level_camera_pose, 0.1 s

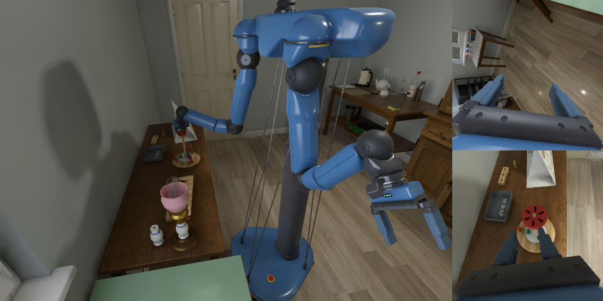R -337 625 1366, -27 78 57, 90 0 43, 43. L 396 439 328, 24 73 -63, -40 67 62, 94. Base. Camera 1668, -2 50 86, 100 5 0
R416656591473578557590500543043 L599610332524573437460567562094 B500500500

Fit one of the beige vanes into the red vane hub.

R416659579467577555586500552034
